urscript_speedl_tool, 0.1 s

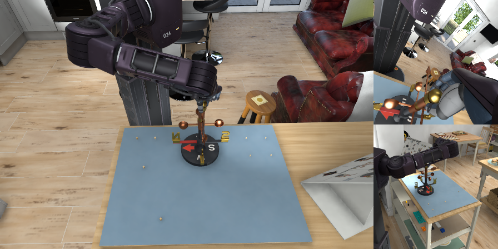R 42 483 507, -2 100 2, 33 -1 94, 19, tips 12 23 104, 20 55 105, 5 53 105, -9 36 47, -18 36 42. Base. Camera 721, -1 74 67, 100 1 0

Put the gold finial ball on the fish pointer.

speedl(in_tool([0.004, 0.001, 0.000, 0.04, -0.07, 1.24]), a=5)
rq_move(243)
set_thumb([0.000, 0.000, 0.000])
set_index([0.000, 0.000, 0.000])
set_middle([0.000, -0.012, -0.003])
set_ring([0.000, 0.000, 0.000])
set_little([0.000, 0.000, 0.000])
set_base([0.000, 0.000, 0.00])
